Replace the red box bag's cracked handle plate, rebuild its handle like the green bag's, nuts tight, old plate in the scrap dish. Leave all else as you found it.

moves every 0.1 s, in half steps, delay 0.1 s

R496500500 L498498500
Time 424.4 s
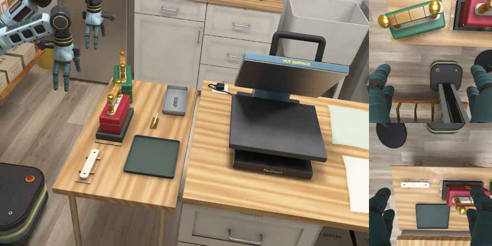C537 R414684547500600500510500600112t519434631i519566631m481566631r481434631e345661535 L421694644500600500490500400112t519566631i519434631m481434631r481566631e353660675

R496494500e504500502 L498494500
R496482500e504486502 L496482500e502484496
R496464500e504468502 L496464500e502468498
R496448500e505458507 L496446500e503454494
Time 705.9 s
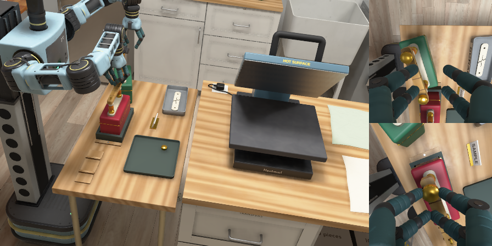C537 R448717599500600500584500446018t518484631i519518631m481506627r481494627e433666524 L458704662500600500599500487035t518526631i519475631m481475631r481525631e418673723

R488500517502638500500
R492500517502638500500
R496500520502638500500e496472520
R500500518500640500500e496470524
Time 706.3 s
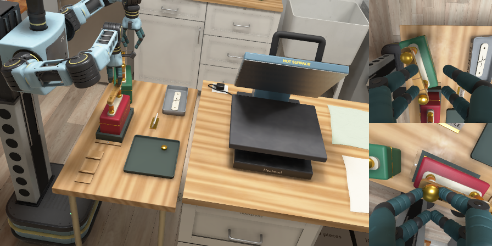C537 R447717602500600500517500401018t518483631i519518631m481506627r481494627e433663527 L458704663500600500599500487035t518526631i519475631m481475631r481525631e418673723

R504500518500640500500e496470524
R509500515500638500500e494472522
R511500513502638500500
R513500509502638500500
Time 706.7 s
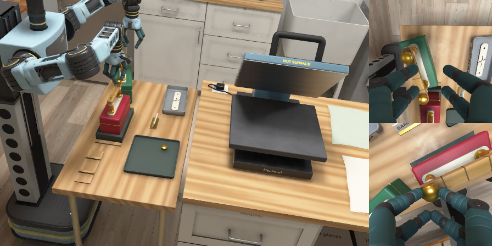C537 R447717605500600500446500416018t518483631i519517631m481506627r481494627e432657531 L459704663500600500599500487035t518526631i519475631m481475631r481525631e418673723

R516500505500638500500
R518500502500638500500
R518500498500638498500
R517500494500638498500
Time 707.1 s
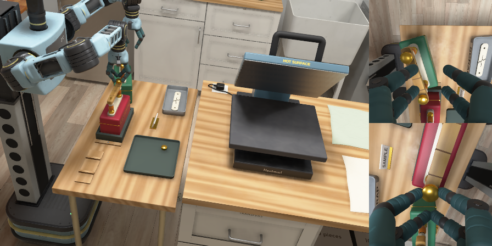C537 R450717607500600500401500483018t518483631i519517631m481506627r481494627e431653533 L459704663500600500599500487035t518526631i519475631m481475631r481525631e418673723

R515500489500638498500
R513500485502638500500e481468506
R512500483502636500500
R508500481500628500500
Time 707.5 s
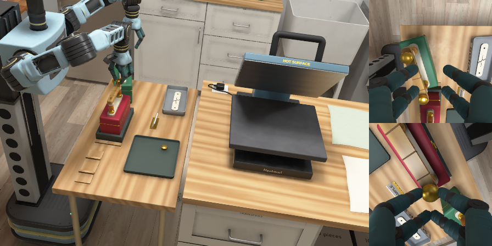C537 R453717606500600500421500561018t518483631i519517631m481506627r481494627e428648535 L459704663500600500599500487035t518526631i519475631m481475631r481525631e418673723

R504500482500612498500t501511496i499482493m500493497r500507497
R501500488500576498500t500504499i500494498m500498499r500502499
R499500492t500499500i500501500m500501500r500499500
Rt500497500i500503500m500503500r500497500
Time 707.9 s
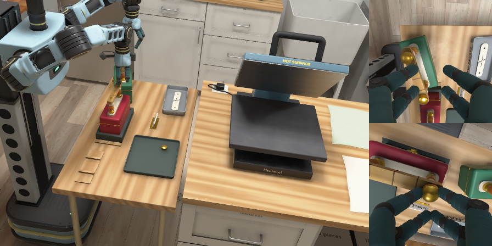C537 R455717603500600500487500599019t518483631i519517631m481506627r481494627e425643535 L458704663500600500599500487035t518526631i519475631m481475631r481525631e418673723

Rt500495500i500505500m500505500r500495500
Rt500491499i500509499m500513502r500486502
R496500498500500500500t500494500i500507500m500514503r500485503
Ri500504500m500513503r500487503
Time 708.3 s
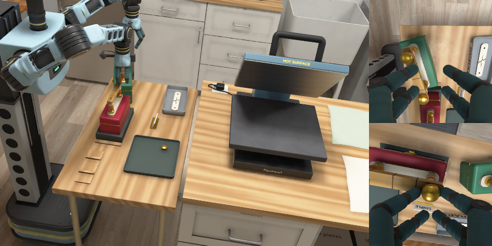C537 R455717603500600500492500600027t518478631i519521631m481510627r481490627e424643535 L459704663500600500599500487035t518526631i519475631m481475631r481525631e418673723

R496498500500496500500r500492502
R498492504500468500500m500505501
R497486508500434500500r500497501
R493486511500400500500i500499500
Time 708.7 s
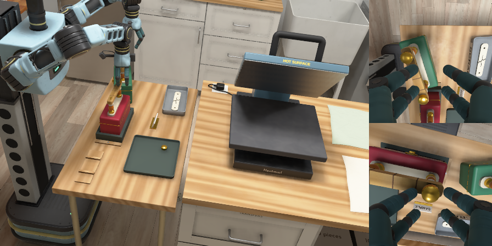C537 R455717603500600500487500599037t518474631i519527631m481524631r481476631e424643535 L458704663500600500599500487035t518526631i519475631m481475631r481525631e418673723

R489492515500380500500
R485496515500370500500
R483498512500366500500
R481500508500364500500
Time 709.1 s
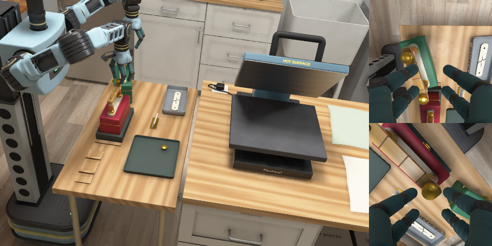C537 R454715605500600500429500570036t518474631i519526631m481525631r481474631e428647535 L459704663500600500599500487035t518526631i519475631m481475631r481525631e418673723

R480500504500362500500
R478500500500362500500
R476498496500362500500
R479500492500364500500e507522487
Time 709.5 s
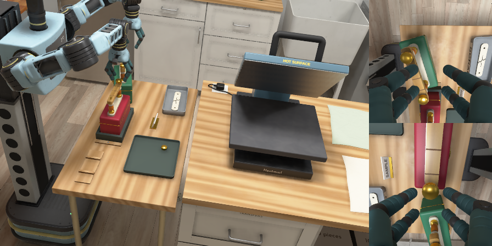C537 R451715607500600500400500506036t518474631i519526631m481525631r481474631e430653533 L458704663500600500599500487035t518526631i519475631m481475631r481525631e418673723

R481500488500364500500
R483500484500364500500
R486500483500364500500
R488500481500364500500
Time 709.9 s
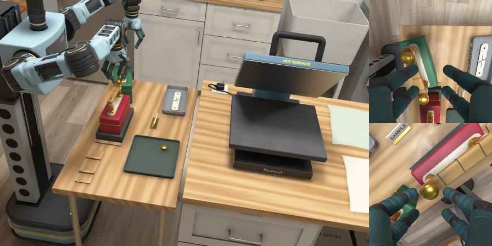C537 R448715605500600500435500424036t518474631i519526631m481525631r481474631e432657530 L458704663500600500599500487035t518526631i519475631m481475631r481525631e418673723

R492498479500364500500
R496498478500362500500
R502500478500362500500e504524482
R506500480500362500500
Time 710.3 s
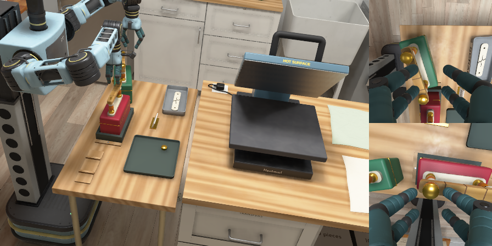C537 R446715602500600500512500401036t518474631i519526631m481525631r481474631e433663527 L458704663500600500599500487035t518526631i519475631m481475631r481525631e418673723

R510500483500364500500
R511498485500364500500
R515500487500364500500
R517500492500362500500
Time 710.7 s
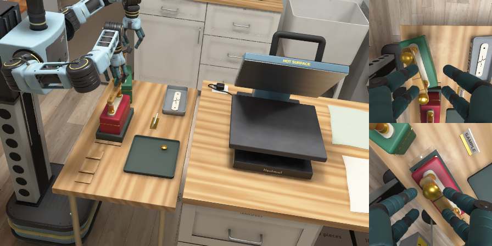C537 R448715599500600500581500442036t518474631i519526631m481525631r481474631e433667524 L458704663500600500599500487035t518526631i519475631m481475631r481525631e418673723

R519500494500362500500
R516500500500362500500e505516507
R516502503500366498500e505512509
R513506507500374498500
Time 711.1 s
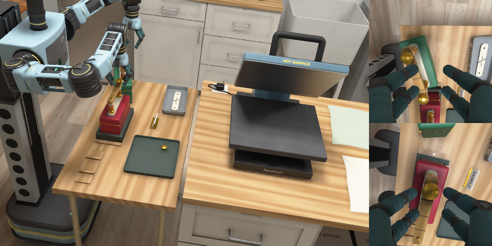C537 R452715598500600500598500520036t518474631i519526631m481525631r481474631e435671524 L459704663500600500599500487035t518526631i519475631m481475631r481525631e418673723

R511506507500388498500
R508506505500424500500
R502502502
hold
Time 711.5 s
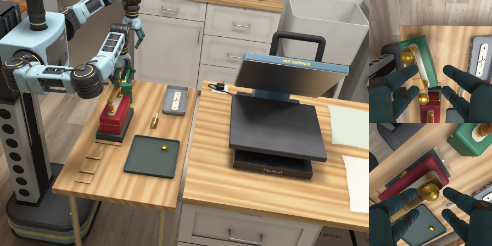C537 R454717600500600500564500577036t518474631i519526631m481525631r481474631e436673526 L458704663500600500599500487035t518526631i519475631m481475631r481525631e418673723

hold
hold
R498500498500500498500
R500502496t500506500i500494500m500495500r500506500
Rt500512500i500488500m500489500r500512500
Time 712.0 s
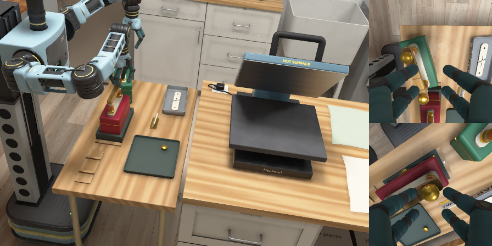C537 R454717600500600500560500580036t518474631i519526631m481525631r481474631e436673526 L458704663500600500599500487035t518526631i519475631m481475631r481525631e418673723

Rt500503500i500498500m500498500r500503500
Rt500506498i500490497m500490498r500510497
Rt500510496i500483493m500484494r500517493
Rt500516494i500476490m500477491r500523490
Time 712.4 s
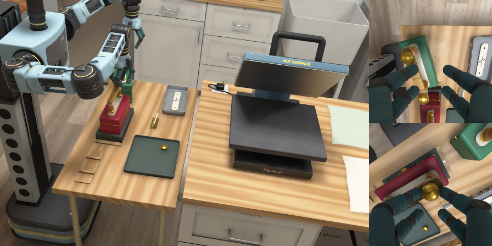C537 R455717600500600500560500580023t518481631i519520631m481519631r481482631e436674526 L459704663500600500599500487035t518526631i519475631m481475631r481525631e418673723

R496498498500506500500
R493498493500538500500r500510496
R487498491500578500500i500478491
R481498488500612500500
